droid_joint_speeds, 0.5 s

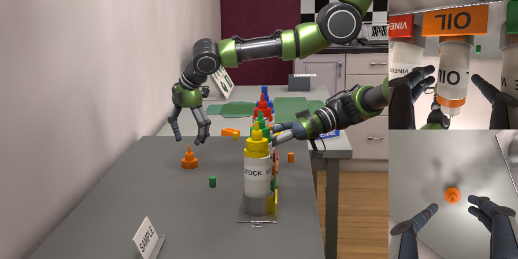R joints -5 21 63 -27 -53 -135, 644 -212 84, -2 0 -100, -87 49 2, 56, tips 0 -37 146, 12 35 147, -12 36 146. L joints -68 3 66 -73 -88 8, 435 -100 104, 89 -25 -37, 26 96 0, 69, tips 0 44 146, 12 -43 147, -12 -43 147. Torso joints 829. Base. Camera 394 1327 483, 15 -96 -23, -99 -14 -3

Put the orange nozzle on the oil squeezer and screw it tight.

[0.00, 0.09, -0.33, -0.10, 0.21, 0.15, 0.56, 0.000, 0.000, 0.000, 0.000, 0.000, 0.000, 0.000, 0.000, 0.000, 0.00, 0.00, 0.00, 0.00, 0.00, 0.00, 0.44, 0.000, 0.000, 0.000, 0.000, 0.000, 0.000, 0.000, 0.000, 0.000, 0.000, 0.000, 0.000, 0.000]
